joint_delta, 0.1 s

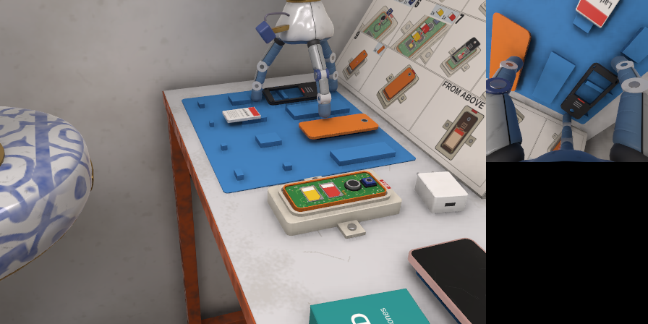R joints -17 45 -2 84 -7 53 -65, 581 110 20, 0 -13 -99, 9 99 -13, 142, tips 0 -79 147, 69 40 147, -69 40 147. Torso joints 451. Camera 228 -538 337, 30 80 -52, 93 -36 -1

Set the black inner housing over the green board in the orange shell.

R500500500500500499500494t500506500i496497500m504498500
